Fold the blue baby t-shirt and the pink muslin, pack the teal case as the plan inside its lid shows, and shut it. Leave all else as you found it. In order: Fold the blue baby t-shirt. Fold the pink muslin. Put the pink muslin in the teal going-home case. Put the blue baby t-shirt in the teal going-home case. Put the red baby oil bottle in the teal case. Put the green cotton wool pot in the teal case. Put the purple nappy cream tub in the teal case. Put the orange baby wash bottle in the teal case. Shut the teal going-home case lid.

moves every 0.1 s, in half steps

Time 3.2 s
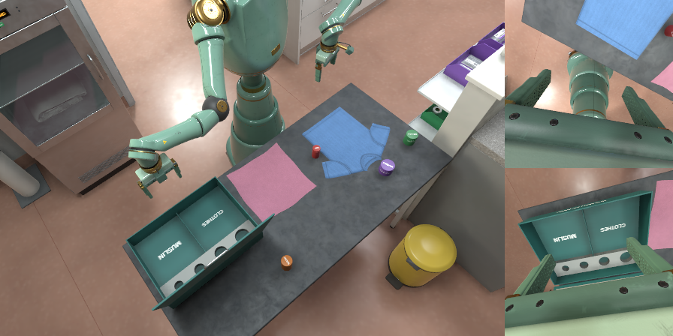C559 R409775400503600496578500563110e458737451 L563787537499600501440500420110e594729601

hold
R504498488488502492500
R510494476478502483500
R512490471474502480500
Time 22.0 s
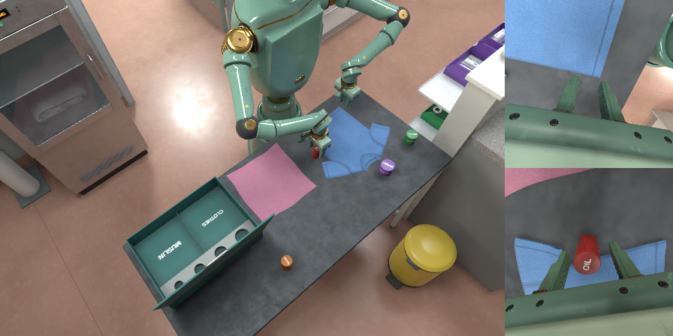C559 R551841470500600500445500583045e482770456 L589837533500600500437500578031e640759579

R500500500500500500460
hold
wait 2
R500486496
R502472488
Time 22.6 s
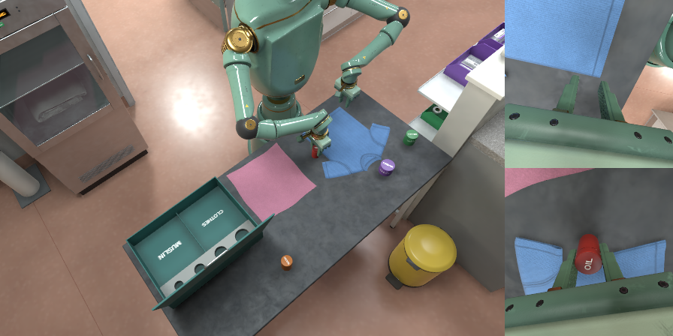C559 R551840470500600500445500583033e482770455 L589837533500600500437500578031e640759579

R504464474
R510466461
R516476446
R521488435
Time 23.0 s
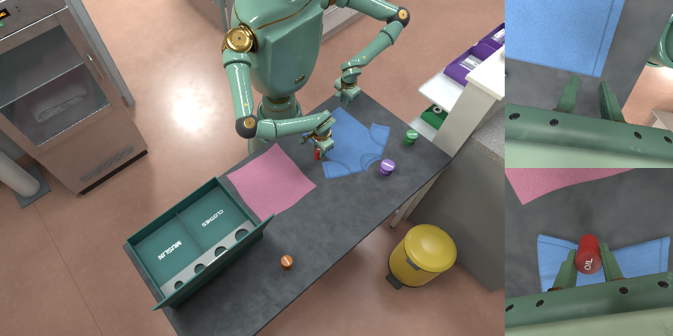C559 R553833462500600500445500583033e483765454 L589837533500600500437500578031e640759579

R523498430
R522498428
R522498428
R522498428
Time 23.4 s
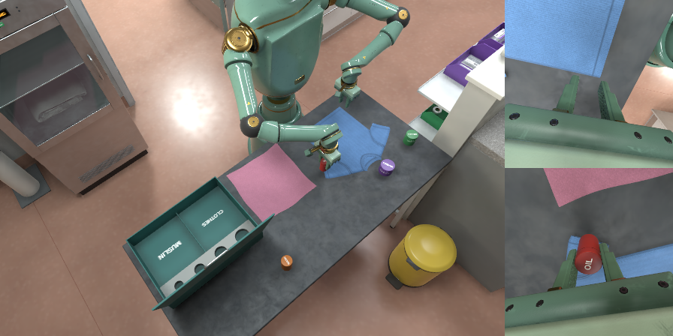C559 R558833447500600501445499583033e488764454 L589837533500600500437500578031e640759579

R522498428
R523500430
R522508434
R520518444
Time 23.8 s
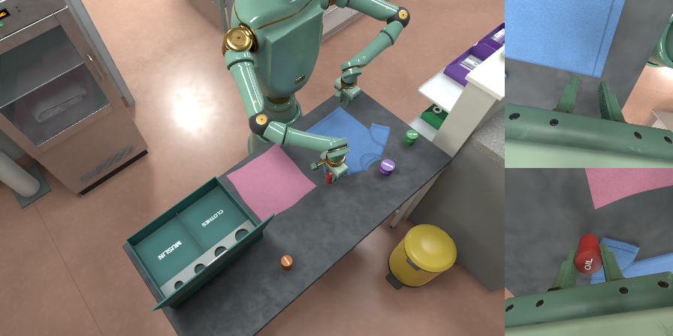C559 R563834432500600501445499583033e496764456 L589837533500600500437500578031e640759579

R513524460
R509524475
R504516488
hold
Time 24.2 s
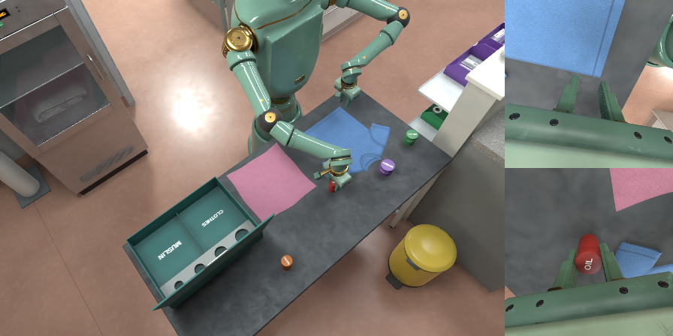C559 R565839426500600501445500583033e503765459 L589837533500600500437500578031e640759579

hold
hold
R498500501
R500504500
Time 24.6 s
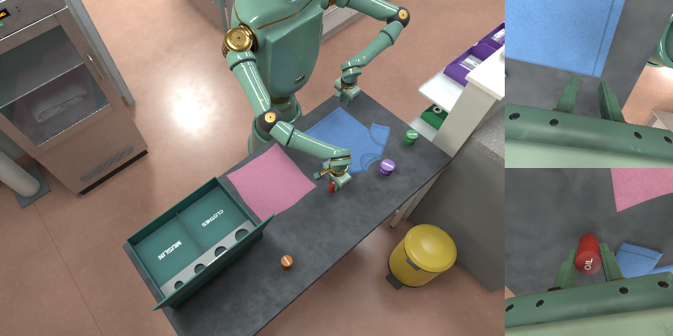C559 R565839426500600500445500583033e503765459 L589837533500600500437500578031e640759579

R500506500
R501506502
R499504503
R498506501
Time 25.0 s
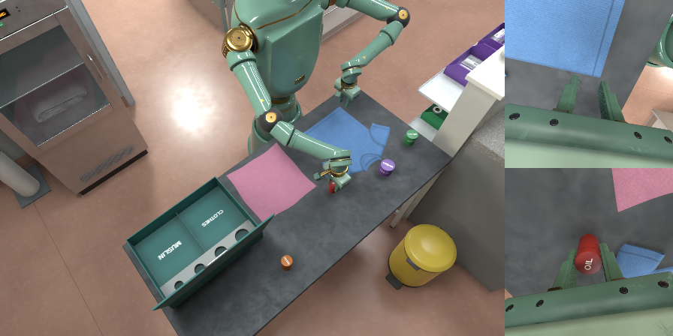C559 R565841426500600500445500583033e503766459 L589837533500600500437500578031e640759579

R498506501
R500506500
R500498500
hold
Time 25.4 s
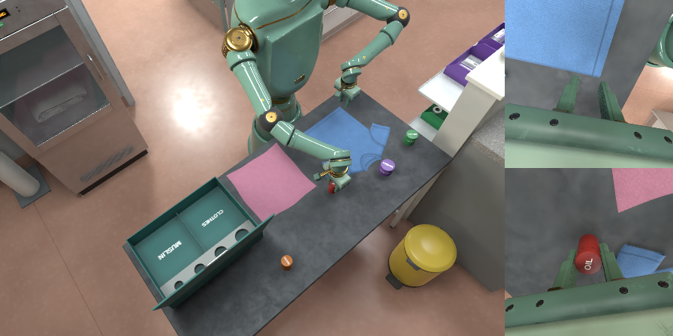C559 R565841426500600500445500583033e504766460 L589837533500600500437500578031e640759579

hold
hold
hold
hold
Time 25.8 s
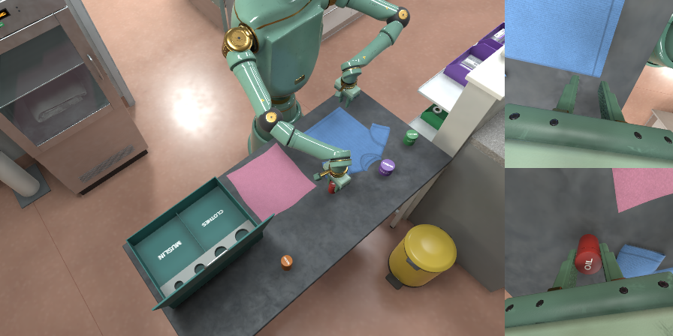C559 R565841426500600500445500583033e504766460 L589837533500600500437500578031e640759579

R501500502500500500522
hold
hold
hold
R498490501
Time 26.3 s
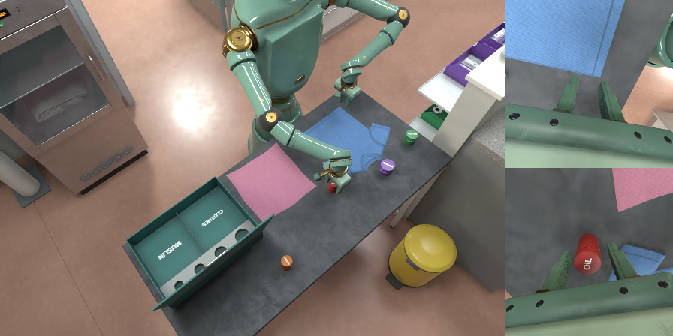C559 R565841426500600500445500583055e504766460 L589837533500600500437500578031e640759579

R498472501
R499450503
R497432508
R490434524501500502497
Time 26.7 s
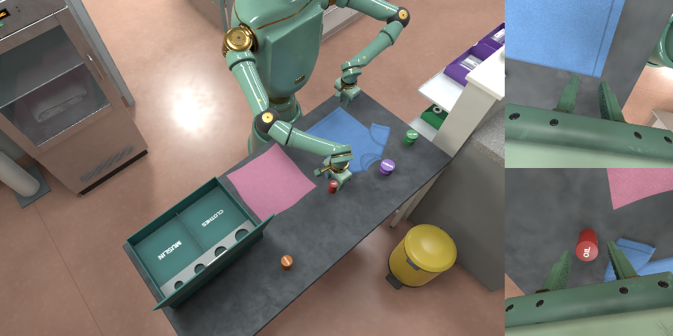C559 R565832427501600500445500583055e500763456 L589837533500600500437500578031e640759579

R480456552501498502500
R471478575501496502495
R466494586
R467502587503498501497
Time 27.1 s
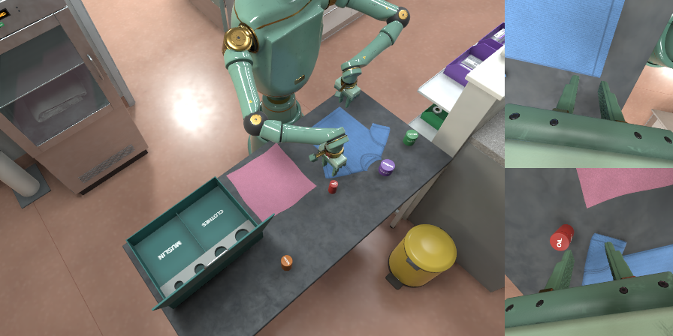C559 R560825440500600499443501582048e489761453 L589837533500600500437500578031e640759579

R469512591503496501500
R469520591503496501497
R472520590
R472520590502498499497
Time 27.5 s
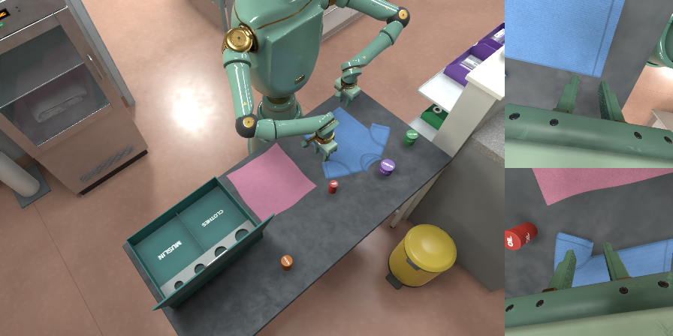C559 R554828456500600499442500581042e482764453 L589837533500600500437500578031e640759579

R472520590502496499500
R471522590503496501497
R472520590501496502500
R473518591500496500496
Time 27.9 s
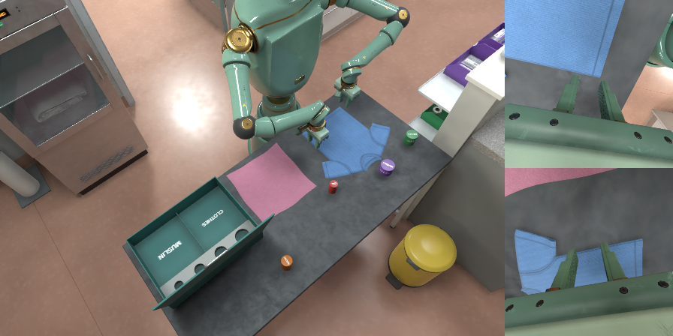C559 R548832475500600500440500580036e480768454 L589837533500600500437500578031e640759579

R472518590502496499500
R475516580
R479514563501498502500
R487508542
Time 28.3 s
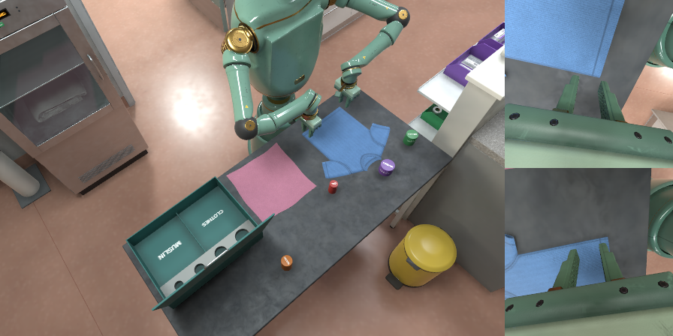C559 R543836493500600500438500578032e481772457 L589837533500600500437500578031e640759579

R495504519
hold
hold
hold
hold
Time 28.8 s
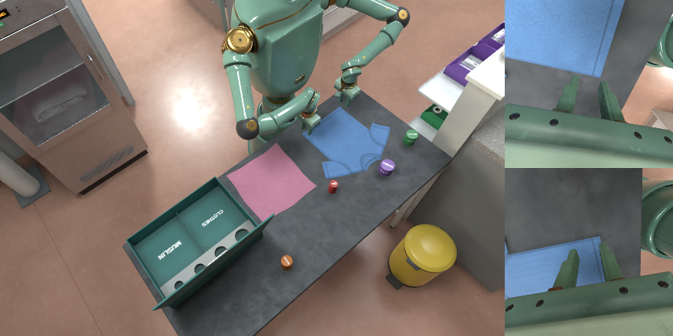C559 R542837496499600500438500578032e482773457 L589837533500600500437500578031e640759579

R500508500 L500508500
R500518500 L500518500
R499530498 L503530501
R499536498 L504538500
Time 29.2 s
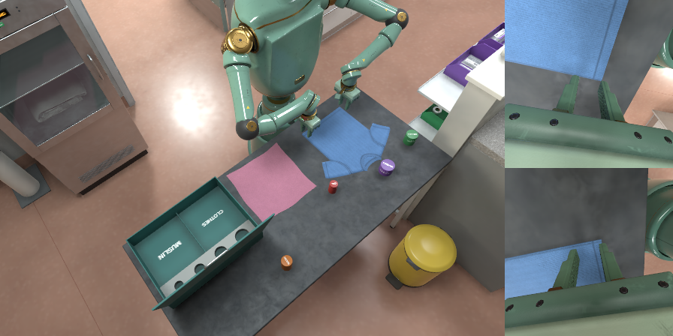C559 R542841496499600500438499578032e482775458 L589842533500600500437499578031e639761579

R499534498 L503534501
R499524498 L502524499
R499512498 L502512499
hold
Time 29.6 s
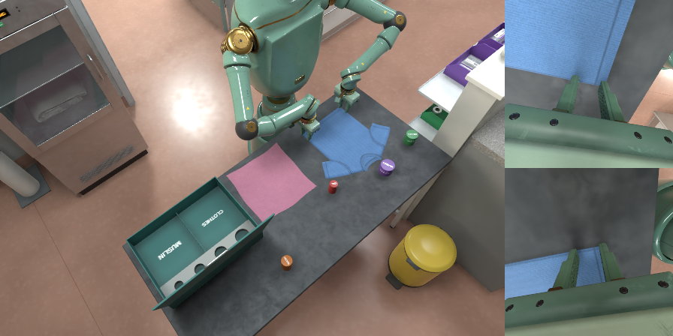C559 R542846495499600500438499578032e481777460 L590846533500600500437500578031e638764579

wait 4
R501502502 L498502501
R501504502 L498504501
R500506500 L500504500
R498506501 L500504500
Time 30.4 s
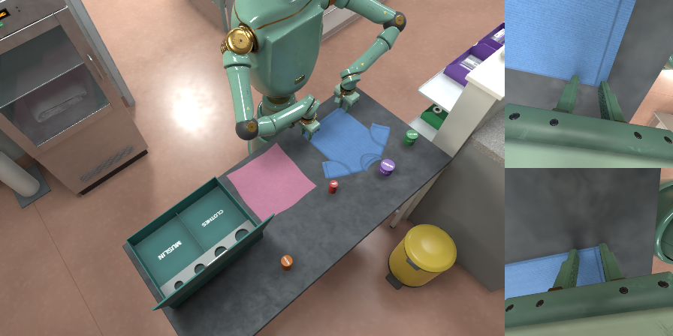C559 R542847495499600500438500578032e481778460 L590847533500600500437500578031e638765579

R498504501 L500504500
R498504501500500500497 L499504503
R500504500500500500496 L501506502
R500506500 L500506500
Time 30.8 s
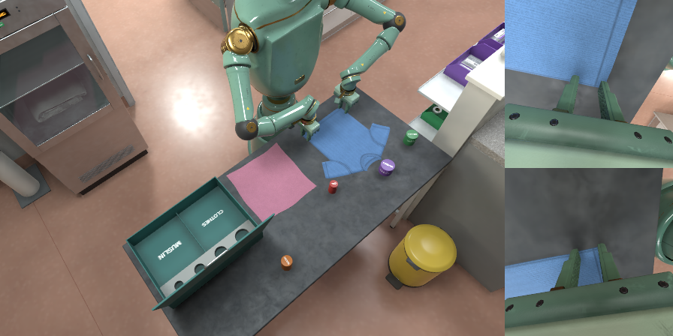C559 R542848495499600500438499578028e481778460 L590848533499600500437500578031e638765579

R500506500500498500503
hold
R500506500500500500500
R500504500500502500496 L501504502500500500496
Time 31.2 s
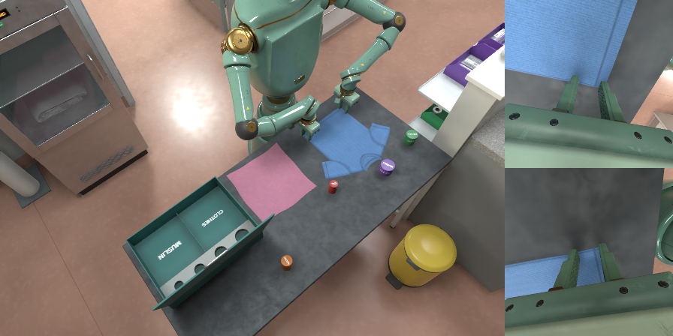C559 R542848495499600500437499578031e481778460 L590848533499600500437499578031e638765579

hold
R500504500499500498497 L500504500499500498497
hold
R500504500500500500497 L500504500499500498497
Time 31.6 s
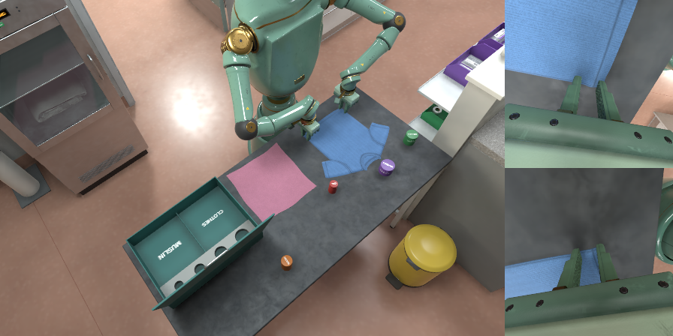C559 R542848495500600501438500578024e480778460 L589848533499600500437500578024e638765579

L500504500500500500500
R500504500498500501497 L503504501500500500497
hold
R500504500500500500497 L502504499499500498497
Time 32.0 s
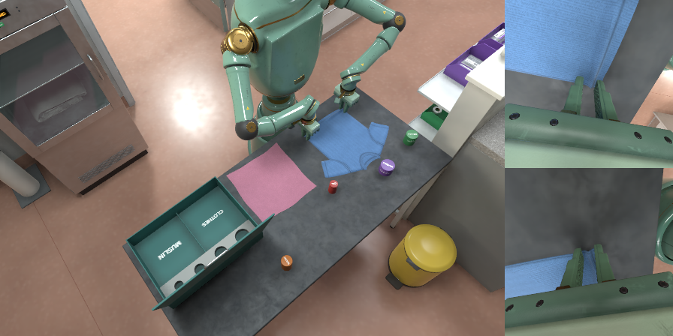C559 R542848495500600500438499578018e481778460 L589848533499600500438499578018e638765580

hold
R499504498500500500497 L500506500500500500497
hold
R499504498498500501497 L501504502502500499497
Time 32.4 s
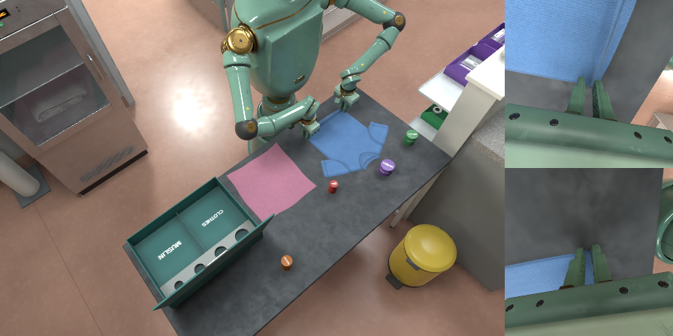C559 R542848495500600501438499578013e481778460 L589848533499600500438499578012e638765580

hold
L502504499499500498500
L503504501499500498497
hold
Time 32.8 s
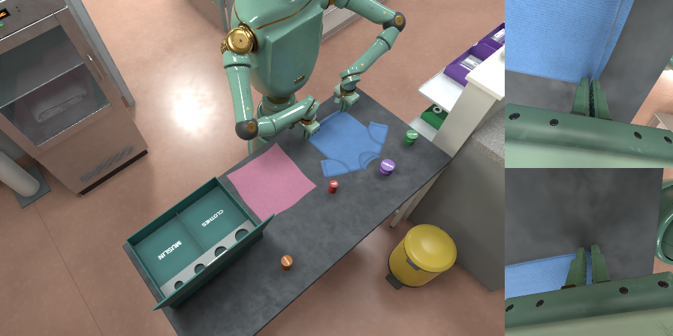C559 R542848495499600500438499578009e481778460 L589848533499600500438500578004e638765579

L501504502500500500505
R500506500
hold
R497504499500500500497 L500506500
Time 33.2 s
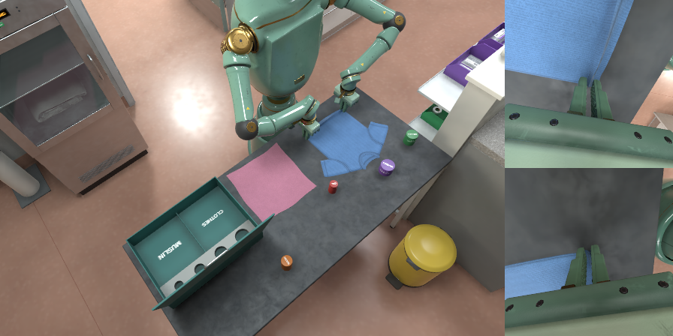C559 R542848495499600500438499578009e481778460 L589848533499600500438500578008e638765580

R497504499500500500495
L501504502502500499497
R500504500500500500504
hold
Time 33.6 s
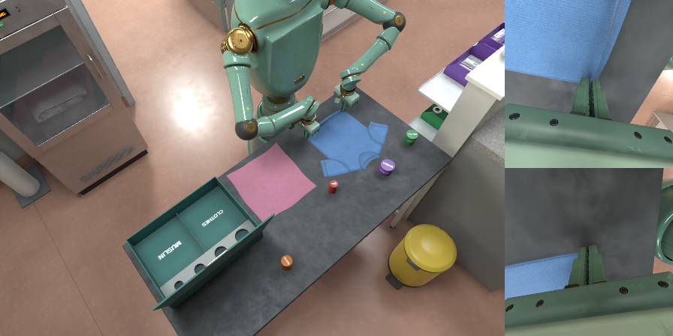C559 R542848495500600501438499578005e481778460 L589848533499600500438499578004e638765579

L500504500499500498503
R500506500498500501495 L500504500499500498495
hold
R500504500
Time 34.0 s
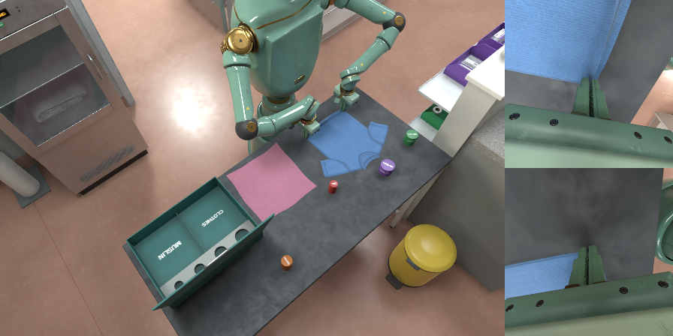C559 R542848495500600500438500578003e481778460 L589848533500600500438500578002e638765579

hold
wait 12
R498494501 L501494502
R498480501 L501480502
R496462502499500498500 L499462503
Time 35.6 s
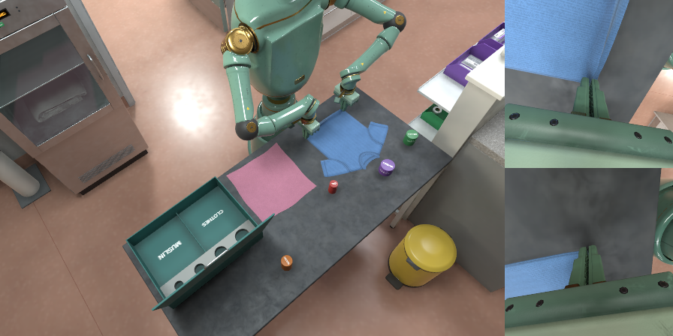C559 R542847495500600500437500578003e481777460 L589847533500600500438500578002e638764580

R495450504 L495448504
R493444505 L493444505
R493446505 L492446506
R490446508 L490446508
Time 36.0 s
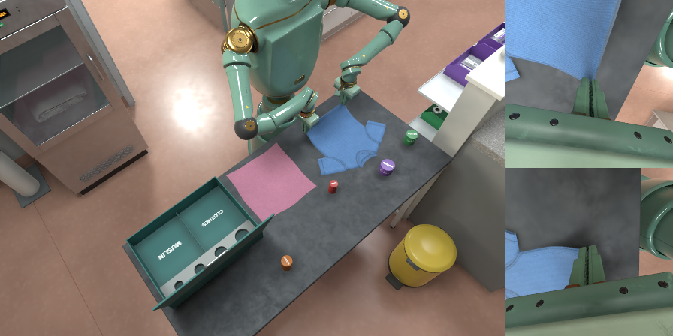C559 R541835496501600500438501578003e481772456 L588835534500600500438500578002e640758579

R488446512 L488446512
R486448512 L486448512
R486448512 L486448512
R486448512 L488448512
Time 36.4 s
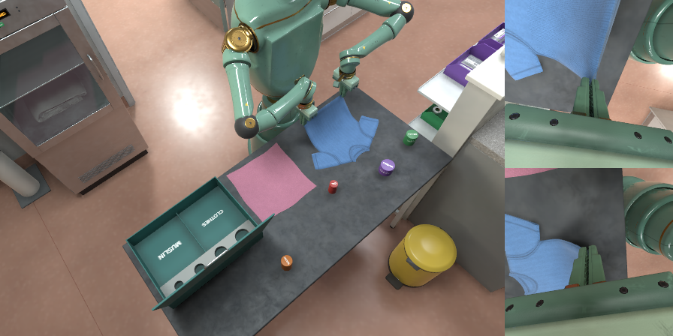C559 R538824499501600500437501578003e482765453 L586824536500600500438500578002e642751578

R486448512 L486446512
R486448512 L486446512
R486448512 L486448512
R488446512 L488448512
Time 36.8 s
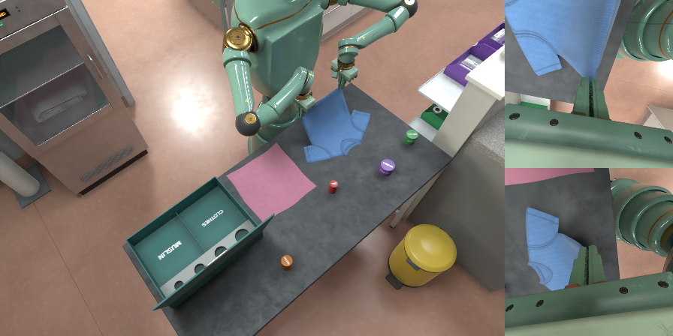C559 R535812501501600500437501578003e484757450 L583812539500600500438500578002e643743577

R489446509e509462490 L489446509
R490446506 L490444506
R490446506 L490446506
R492444506 L492444506
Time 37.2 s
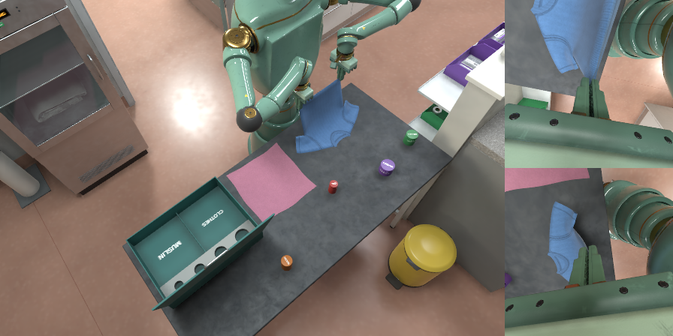C559 R533801503501600500437501578003e486748448 L581801540500600500437500578002e643734575

R493444505 L493444505
R493446505 L494444500
R494446502 L494446500503500501500
R493444503 L494444500
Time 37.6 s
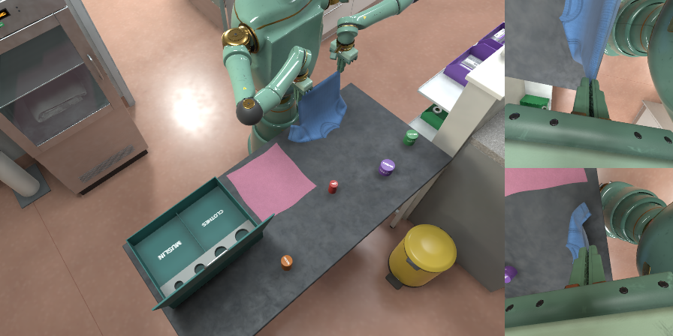C559 R532791504501600500437501578003e486736447 L580790541500600500438500578002e642724575

R493444503e498454501 L494444502
R493444505e496458500 L493444505500500500500
R493446505 L492446508
R494456502 L493456505
